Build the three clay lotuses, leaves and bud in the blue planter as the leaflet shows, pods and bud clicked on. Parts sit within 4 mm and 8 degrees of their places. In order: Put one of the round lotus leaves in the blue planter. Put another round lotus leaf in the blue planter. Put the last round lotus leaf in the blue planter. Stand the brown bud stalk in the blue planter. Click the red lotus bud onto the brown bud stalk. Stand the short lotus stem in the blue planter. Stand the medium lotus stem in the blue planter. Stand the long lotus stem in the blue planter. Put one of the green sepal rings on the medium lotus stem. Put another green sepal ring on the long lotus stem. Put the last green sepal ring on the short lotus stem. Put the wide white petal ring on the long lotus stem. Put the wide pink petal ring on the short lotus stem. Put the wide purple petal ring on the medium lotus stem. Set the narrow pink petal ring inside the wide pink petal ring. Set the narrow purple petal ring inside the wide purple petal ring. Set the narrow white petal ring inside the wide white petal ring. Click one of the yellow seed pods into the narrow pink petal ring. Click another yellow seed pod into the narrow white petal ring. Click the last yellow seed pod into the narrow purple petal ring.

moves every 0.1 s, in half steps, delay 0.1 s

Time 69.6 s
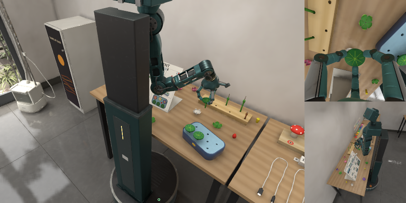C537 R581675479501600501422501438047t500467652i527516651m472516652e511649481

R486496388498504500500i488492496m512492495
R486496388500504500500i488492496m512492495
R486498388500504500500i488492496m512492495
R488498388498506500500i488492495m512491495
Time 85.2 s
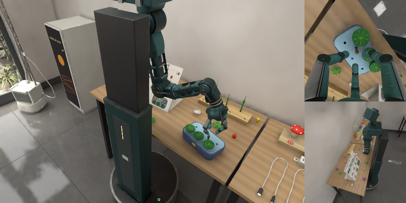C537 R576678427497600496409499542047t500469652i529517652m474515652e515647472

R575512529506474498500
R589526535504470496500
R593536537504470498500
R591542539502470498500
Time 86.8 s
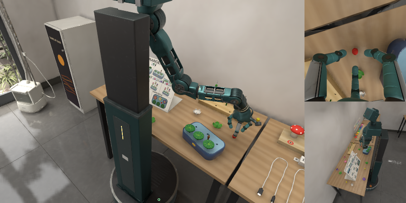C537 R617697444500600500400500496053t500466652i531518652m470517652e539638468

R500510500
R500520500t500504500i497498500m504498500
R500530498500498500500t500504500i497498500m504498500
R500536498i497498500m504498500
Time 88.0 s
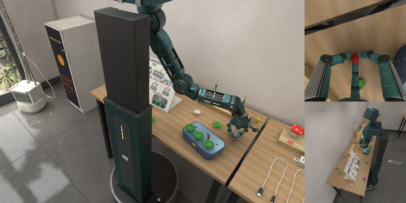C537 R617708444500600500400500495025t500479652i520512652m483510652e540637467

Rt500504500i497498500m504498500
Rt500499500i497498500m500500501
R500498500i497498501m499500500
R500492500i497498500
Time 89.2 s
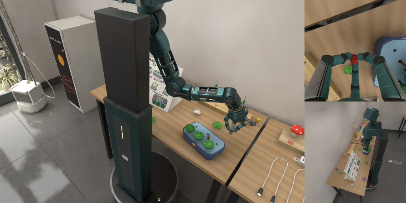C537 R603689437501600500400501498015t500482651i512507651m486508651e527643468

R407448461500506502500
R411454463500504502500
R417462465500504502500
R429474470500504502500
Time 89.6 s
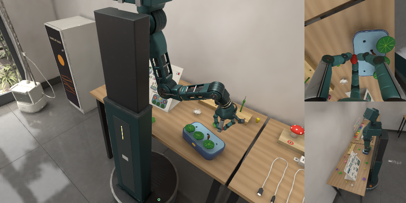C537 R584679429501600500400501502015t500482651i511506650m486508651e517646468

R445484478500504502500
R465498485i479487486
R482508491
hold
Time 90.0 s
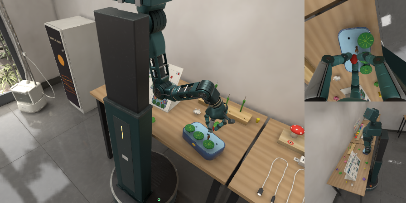C537 R573676425501600500400501504015t500482651i511506650m486508651e514647469

hold
R500500500
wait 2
R500506500502500500500
R498512500
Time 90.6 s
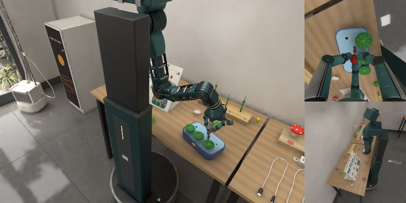C537 R573677425500600500400500504015t500482651i511506651m486508651e514647469

R496516500
R496520500t500520489i480488486m525485483
R498520500
R500520500
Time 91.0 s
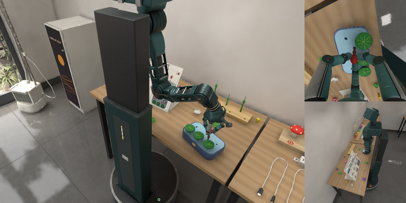C537 R572681425500600501400500504015t500482651i511506651m486508651e512647470

R500518500
R500516502
R500512502500500498500
R498512502i480488487
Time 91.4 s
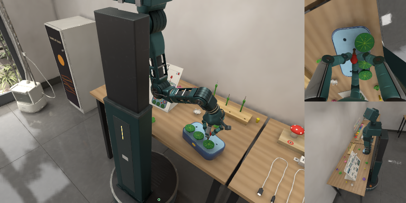C537 R573684425500600501400500504014t500482651i511506651m486508651e511648471

R496518502
R498520502
R498520502
hold
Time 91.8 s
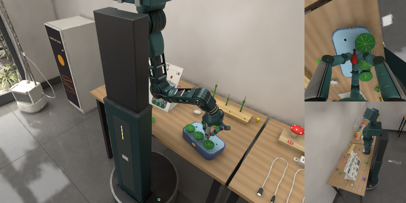C537 R572685425502600500400502504014t500482651i511506650m486508651e511648471

R498510500t500519490i478487484
R498502500
R500500500
hold
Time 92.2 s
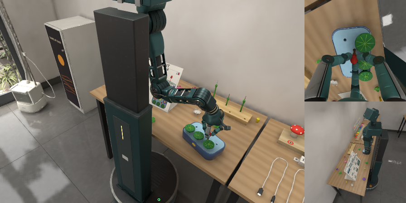C537 R572685425501600501400501504014t500482651i511506650m486508651e511648471

hold
hold
Rt500510496i488493494m513492493
R500500500t500501500i499500500m501500500
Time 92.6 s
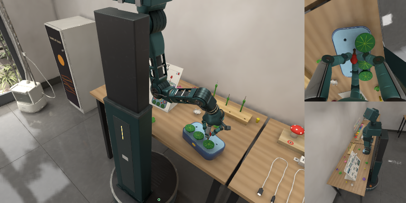C537 R572685425501600501400501504015t500481652i511507651m486508652e511648471

Rt500499500i501500500m499500500
Rt500499499i501501499m499501499
R500500500t500498499i501501499m499501499
R500496500t500498500i502501500m498501500
R500490500t500490500i511507501m490505500
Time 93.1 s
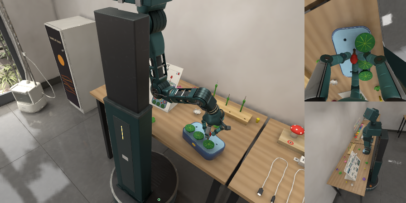C537 R572684425501600501400501504021t500478651i513508650m484509652e511648471

R500482498t500488501i515508502m488507501
R500468498t500491501
R502454502
R504450508
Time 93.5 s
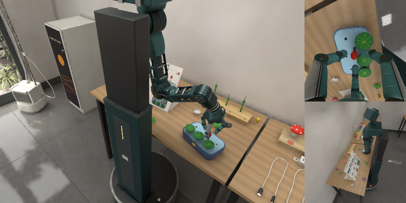C537 R572678425501600501400501504047t500467652i527516652m472516652e513647469

R511454518500498502500
R523464535500494502500
R534476555500490502500
R547486572500486502500
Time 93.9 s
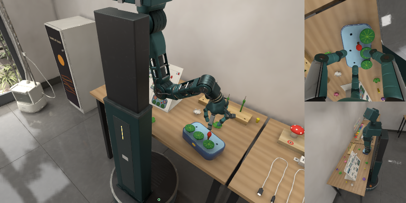C537 R577670432500600500400500500048t500467653i528516652m472516652e517646469

R555490586500484500500
R557494590500484500500
R557498592500484500500
R559500594502484500500
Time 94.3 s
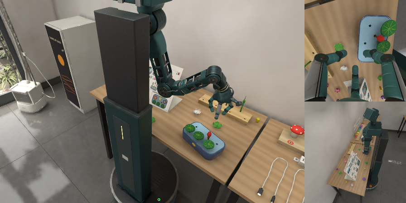C537 R589668451499600500401499488048t500467653i528516652m472516652e522646473

R559502594502484498500
R559502592500484498500
R557502592500484498500
R557502592502484498500
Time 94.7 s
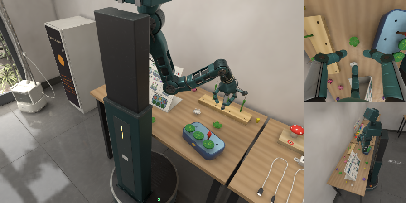C537 R602669471499600499403499476048t500467653i528516652m472516652e529644478

R557504592502484500500
R557504594502484500500
R557504594502484498500
R555506590502486498500
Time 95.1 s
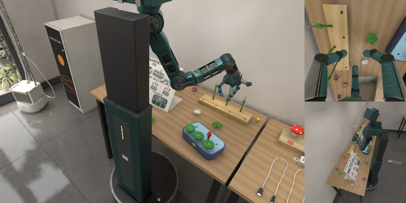C537 R614670491499600500406499465048t500467653i528516652m472516652e538640485

R551508584500486498500
R542512569500488498500
R534516553500492498500
R519516531502496498500
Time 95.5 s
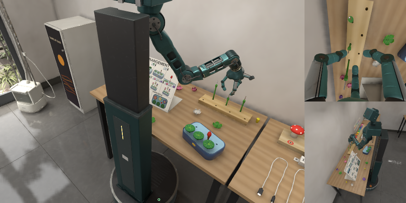C537 R624673507499600500410499457048t500467653i528516652m472516652e546635491

R508516514
R502510504
R500504500500500500500
hold
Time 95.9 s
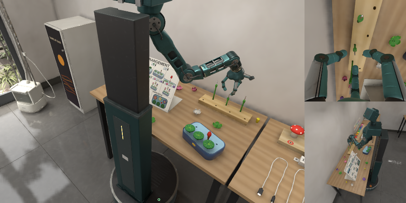C537 R625675509500600500410500456048t500467653i528516652m472516652e546635491

hold
R500506500t500503500i498499500m502499500
R500516500t500505500i496498500m504498500
R500532500500498500500t500505500
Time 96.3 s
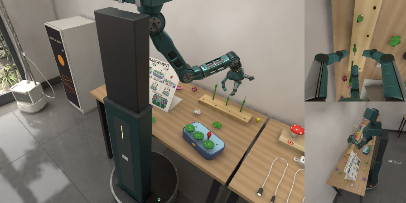C537 R625677509499600500410499456044t500470653i527515652m473515652e546635491

R500544502500498498500t500505500i496498500m504498500
R500552502t500505500i496498500m504498500
R500550502t500505500i496498500m504498500
R500538500t500505500i496498500m504498500
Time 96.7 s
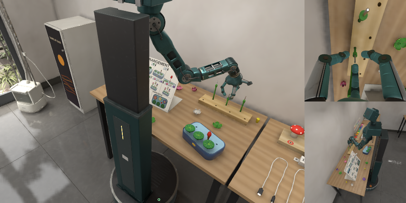C537 R625687509500600500410500455033t500476652i522513652m478513652e544636491

R498522500t500505500i496498500m504498500
R500510500t500505500i496498500m504497500
Rt500505500i496498500m504497500
Rt500505500i496498500m504497500
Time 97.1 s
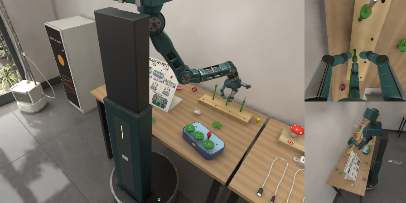C537 R625690509500600500410500456022t500482652i518510652m482510653e544637491

Rt500505500i496498500m504497500
Rt500505500i496498500m505497500
Rt500505500i496497500m505497500
Rt500505500i496497500m505497500
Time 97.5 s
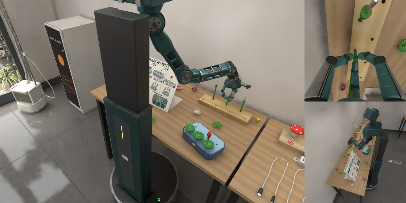C537 R625690509500600500410500456012t500488653i514508653m487507653e544637491

Rt500501499i499499499m502499499
R498494500t500504498i495497497m506497497
R500486500t500507496i491495494m510494494
R500468500t500509495i488493493m512493493
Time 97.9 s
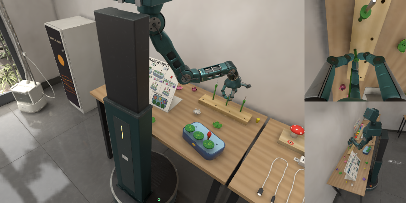C537 R625688509500600500410500455010t500489652i513507652m488507653e544637491

R500454500i489494494
R496448496
R490448490m511494494
R475458477
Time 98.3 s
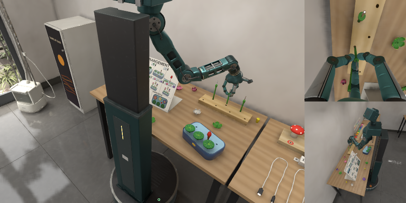C537 R624678508501600500410501456009t500490652i513507652m489507652e544636491

R461470463
R444480448500502502500
R432484434
R423490429500502500500
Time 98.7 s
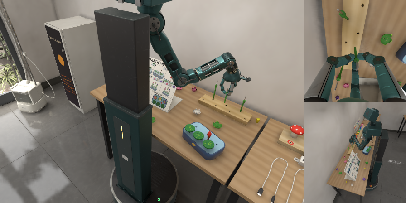C537 R613673498501600500410501456009t500490652i513507652m489507652e536641486

R419494427500502500500
R419496425500504502500
R421498425
R421500427498502502500
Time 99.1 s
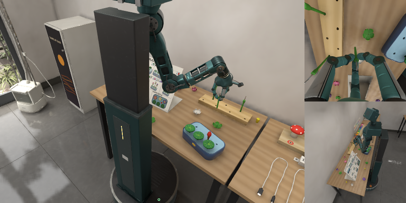C537 R596671482501600501409501458009t500490652i513507652m489507652e522646481

R419502427498504502500
R419502427
R421504427500504502500
R423506429
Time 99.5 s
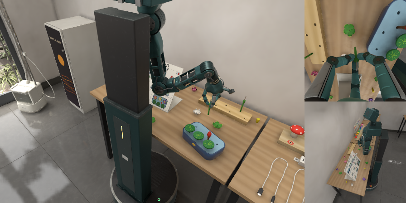C537 R578671466501600500408501461009t500490652i513507652m489507652e510649480

R428508432500504502500
R440510444498504502500
R454514456
R473518473
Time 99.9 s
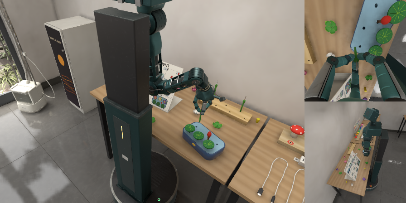C537 R565674454501600500407501463009t500490652i513507652m489507652e503649481

R488518488
R498510496500502500500
R500502498500502500500
R500500500
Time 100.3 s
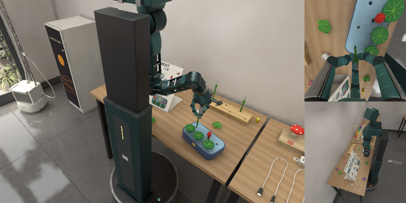C537 R564676452500600500407501463009t500490652i513507652m489507652e502650482

hold
Rt500507497
R500504500
R500508500
R498510502
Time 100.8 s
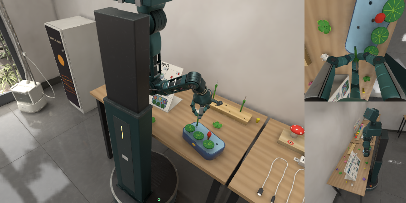C537 R564677452500600500407500464009t500489652i513507652m489507652e501650482

R498510502
R498512500
R500512500m512494493
R500510500
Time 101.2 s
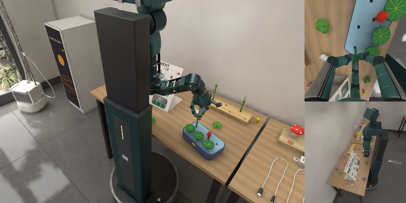C537 R563679452500600500407500464009t500489652i513507652m489507652e500650483

R500510500
R500510502498500502500
R502512502
R502512502496500502500
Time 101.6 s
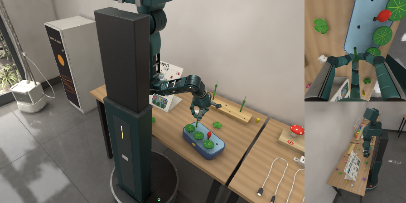C537 R564681453499600499407499463009t500489652i513507652m489507652e499650484

R502510502496500504500
R502510504
R502510502498500502500
R500510500
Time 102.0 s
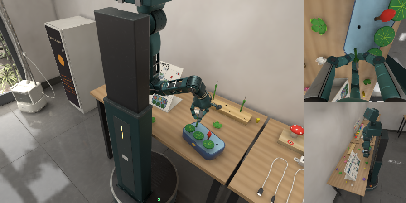C537 R564684453497600497407496464009t500489652i513507652m489507652e499650484

R500510500
R500510500
R500510500m512495493
Rm512495493
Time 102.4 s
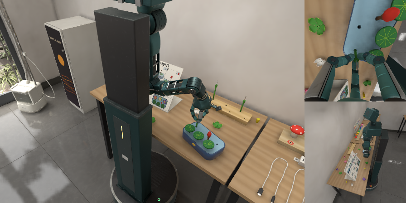C537 R564686453497600497407496463008t500490652i513507652m489506652e499650484

Rm511495494
Rm511495494
Rm511495494
Rt500505497i492495496m509496495
R500502502t500502499i497498499m503499499
R500500502t500499500i501500500m499500500
Rt500499500i501501500
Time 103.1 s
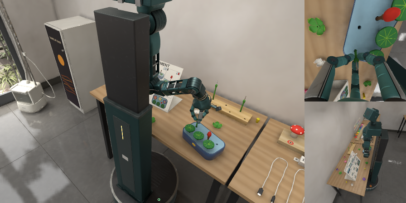C537 R564686453497600497407496463010t500489652i513508652m488507652e499650484

R500500500t500498500i502501500m499501500
R500494500t500497500i502501500m498501500
R500486500t500492500i505503500m495503500
R500470500t500487500i509505500m490506500
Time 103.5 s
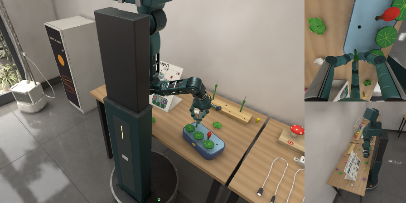C537 R564685453497600497407496463017t500485652i516509652m485508652e499650484

R500454500t500484500i513508500m487508500
R502442500t500487500m489506500
R504438502i506504500m493504500
R514446508
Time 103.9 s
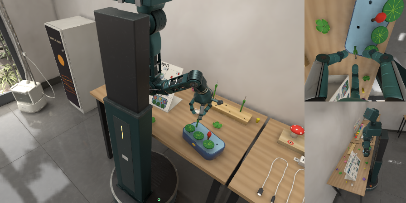C537 R564673453497600497407496463047t500468652i528516652m473516652e503649481

R529458515502498498500
R551470524504496498500
R569478534506496498500
R583484541504496498500
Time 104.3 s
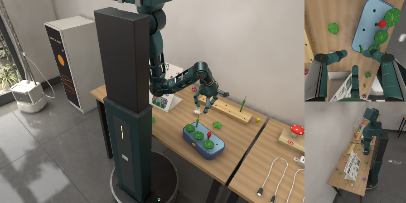C537 R574666458499600499408498461048t500467652i528516652m472516652e513648477

R592488547
R596492549500498498500
R596496549500498498500
R594496549502496498500
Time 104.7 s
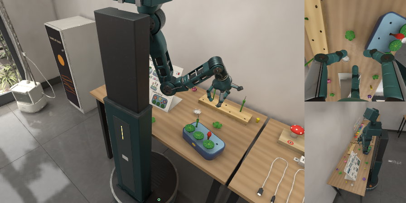C537 R595664469499600499409499460048t500467652i528516652m472516652e527644476

R594496547
R596498547500498498500
R596500549500498498500
R596500549500498498500
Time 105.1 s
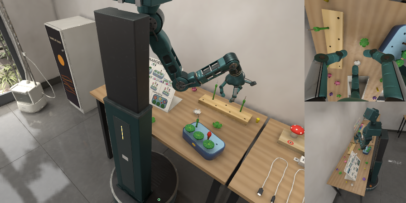C537 R615663479499600500409499458048t500467652i528516652m472516652e542638479

R596502547500498498500
R592504545500498498500
R583504541
R569508536500498498500
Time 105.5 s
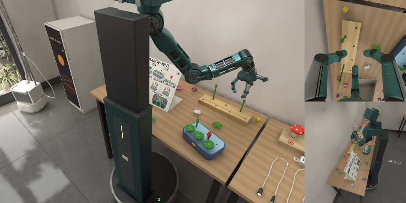C537 R634664489498600500410498456048t500467652i528516652m472516652e557627483

R553512526500498496500
R533516515
R516516505
R504512500
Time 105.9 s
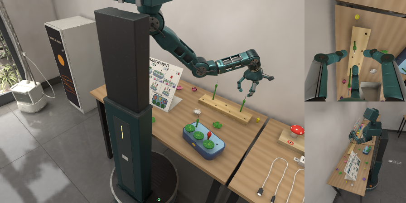C537 R643667493499600500410499456048t500467652i528516652m472516652e562622485

hold
hold
hold
R500508500t500504500i496498500m504498500
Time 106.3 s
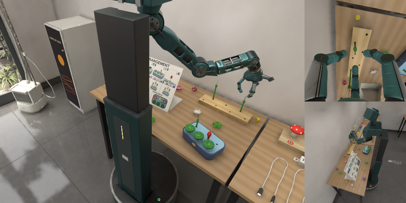C537 R643668493500600500410500456048t500467652i528516652m472516652e562622485

R500518500
R500532498t500504500i496498500m504498500
R500544498t500504500i496498500m504498500
R500550498t500504500i496498500m504498500
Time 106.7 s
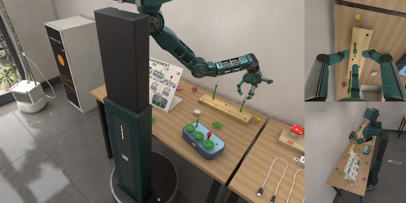C537 R643674493500600500410500456039t500472652i524514652m476514652e561623485

R500548500t500504500i496498500m504498500
R500536500t500504500i496498500m504498500
R500524500t500504500i496498500m504498500
Rt500504500i496498500m504498500
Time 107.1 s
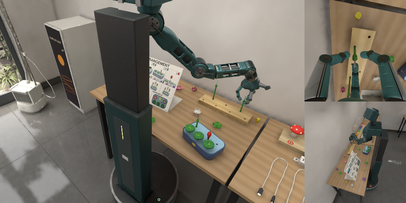C537 R643682493500600500410500456029t500477652i520511652m480511652e561623485

R500502500t500504500i496498500m504498500
Rt500504500i496498500m504498500
R500500500t500504500i496498500m504498500
Rt500504500i496498500m504498500
